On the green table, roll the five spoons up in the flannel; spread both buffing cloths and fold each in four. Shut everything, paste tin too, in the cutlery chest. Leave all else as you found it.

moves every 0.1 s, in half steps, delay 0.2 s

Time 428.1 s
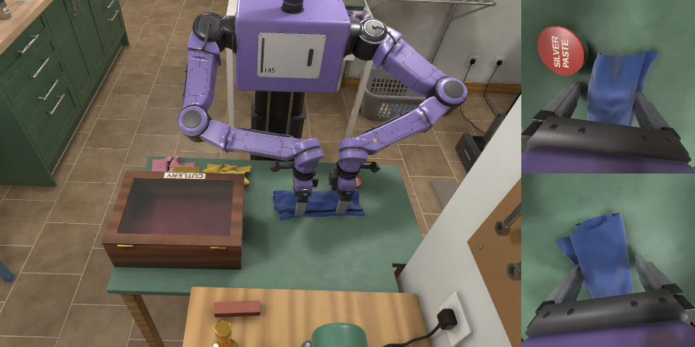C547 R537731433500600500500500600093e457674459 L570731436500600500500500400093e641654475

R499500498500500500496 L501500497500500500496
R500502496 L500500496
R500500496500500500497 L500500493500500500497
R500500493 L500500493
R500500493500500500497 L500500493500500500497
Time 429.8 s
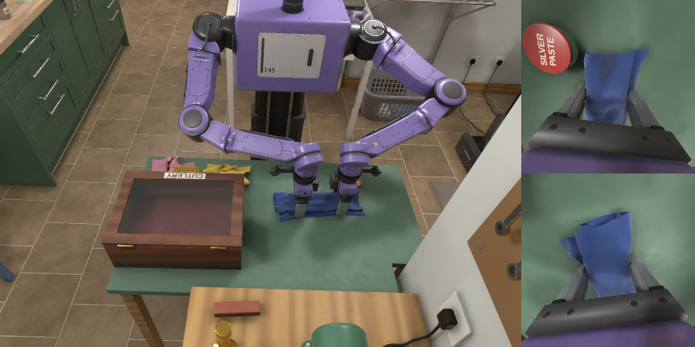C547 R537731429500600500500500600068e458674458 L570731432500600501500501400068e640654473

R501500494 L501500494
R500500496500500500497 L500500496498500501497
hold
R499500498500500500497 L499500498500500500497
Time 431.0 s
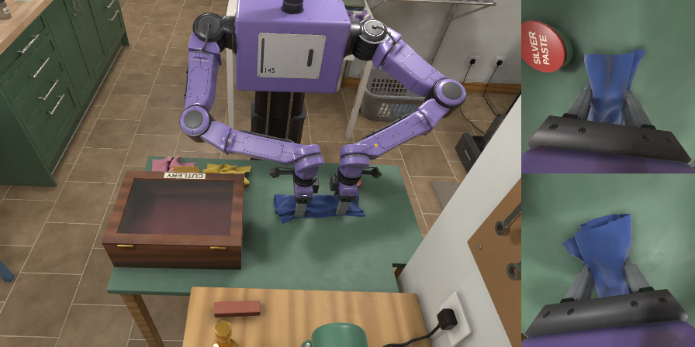C547 R537731428500600500500500600051e459674458 L570731430500600500500500400050e639654472

R500500500500500500490 L501500502500500500490
L501500502500500500503
R500502500500502500508
L500500500
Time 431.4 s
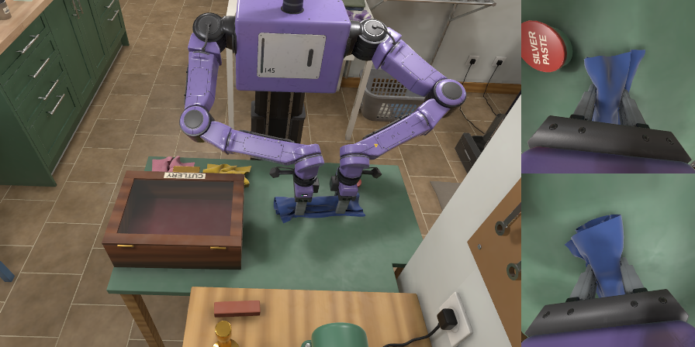C547 R537731428500600500500500600043e459674458 L570731430500600500500500400042e639654472

hold
hold
hold
hold
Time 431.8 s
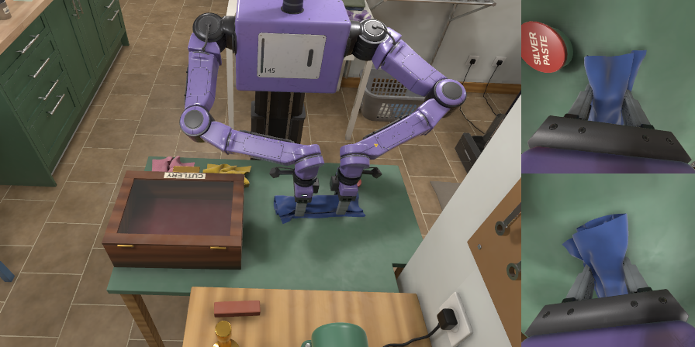C547 R537731428500600500501500600051e459674458 L570731430500600500500500400051e639654472

hold
hold
hold
hold
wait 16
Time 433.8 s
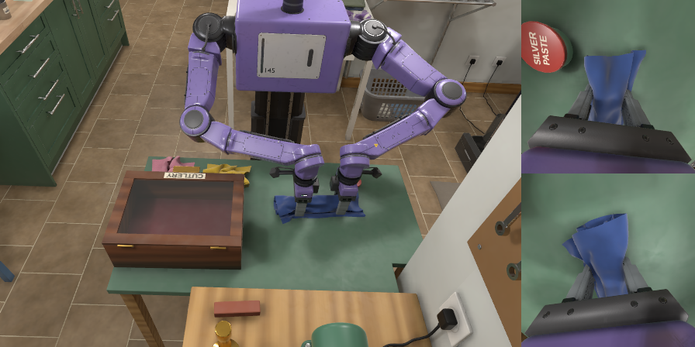C547 R537731428500600500501500600051e459674458 L570731430500600500500500400051e639654472

hold
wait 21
R500500500502500499505 L500500500500500500504
hold
hold
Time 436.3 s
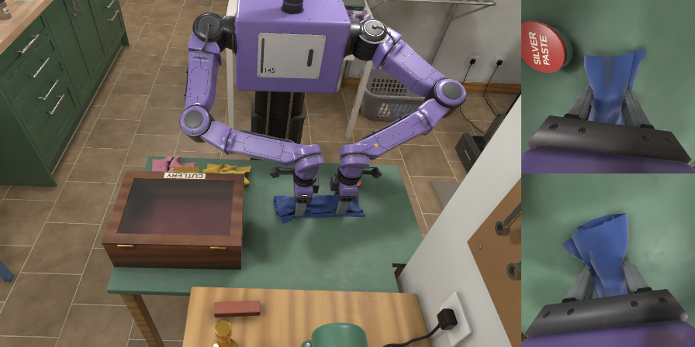C547 R537731428500600500501500600056e459674458 L570731430500600500500500400054e639654472

R500502500500500500500 L500502500
R500504500 L500504500
hold
R500504500
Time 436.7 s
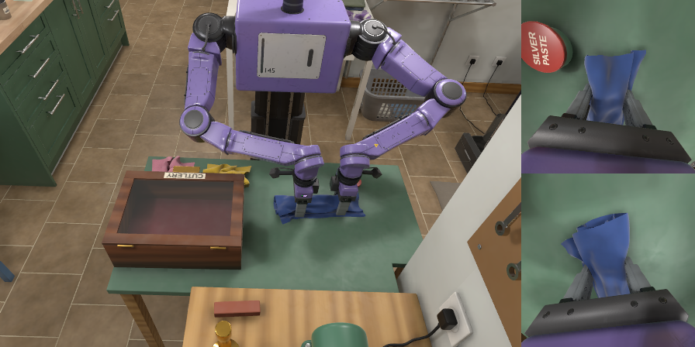C547 R537731428500600500501500600056e459674458 L570731430500600500500500400055e639654472

L499502498
hold
hold
R500500500500500500503 L500500500500500500503
R499500498 L501500497
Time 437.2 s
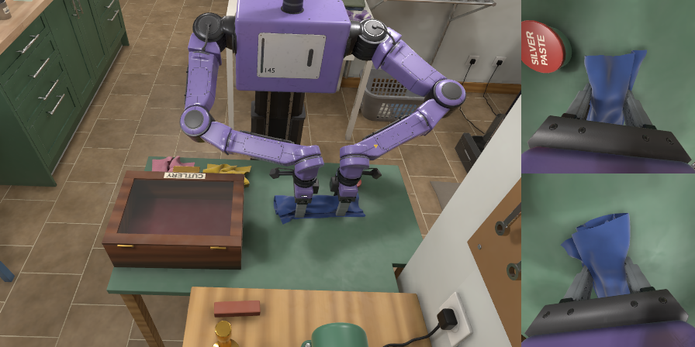C547 R537732428500600500501500600056e459674458 L570732430500600500500500400055e639654472

R500500496500500500506 L501500497500500500506
R499500491 L501500494
R501500490500500500506 L500500493500500500506
R500502488 L499500491
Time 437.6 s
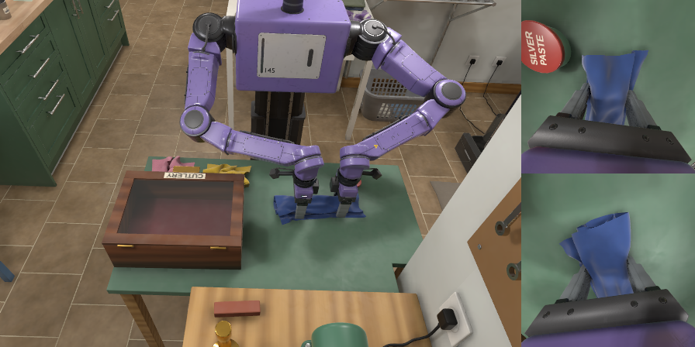C547 R537732427500600500501500600064e459674458 L570732430500600500500500400064e639654472

R500502488500500500506 L499500491500500500506
R500502488 L499500491
R500502488500500500507 L501500490500502500507
R499502491 L500502488
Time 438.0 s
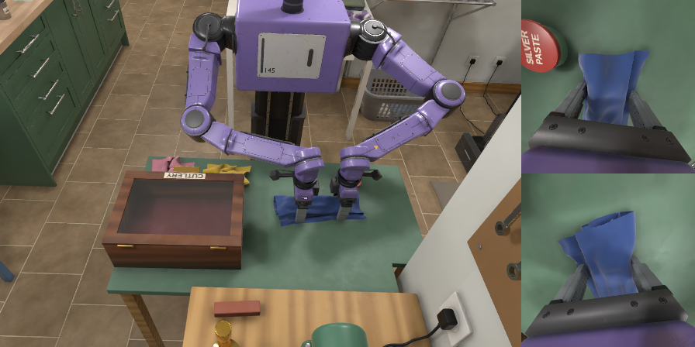C547 R537732426500600500501500600076e460673458 L570732428500600500500500400076e638654472

R499502491500498500506 L500502488500500500506
R500502493 L500500488
R500502493500498500504 L501500490500500500504
R500502493 L501500490e493508497
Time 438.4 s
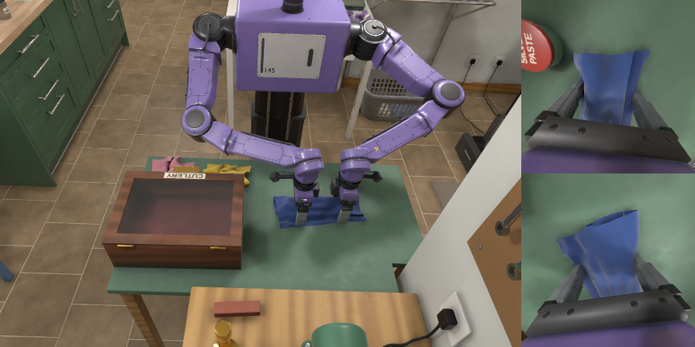C547 R537732424500600500500500600089e460673457 L570732427500600500500500400089e638654471

L500500488
R500500496 L498502489
L498500489
R500500496 L499500491
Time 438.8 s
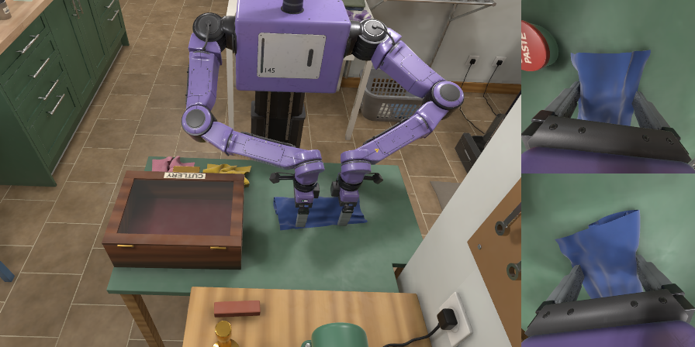C547 R537732423500600499500501600093e460673457 L570732425500600500499500400093e637655470

L501500490
hold
L500500493
hold
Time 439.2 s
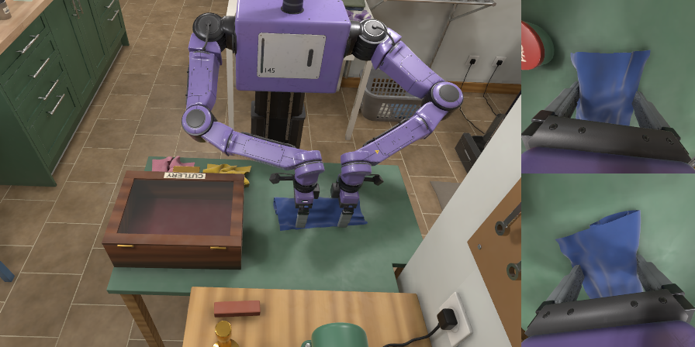C547 R537732423500600500500500600093e461673457 L570732424500600500499500400093e637655470

hold
hold
hold
L500498500
R500496500500500500497 L500496500499500498497
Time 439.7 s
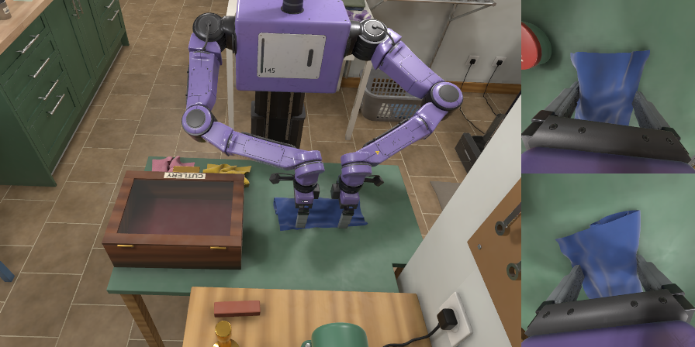C547 R537732423500600500500500600093e461673457 L570732423500600500499500400093e636655470

R500494500501502502509e502504503 L500494500499500498496
R499492503501502502497e501502502 L499492503
R500494504 L499494503500498500497
R500494504500500500497 L500496504
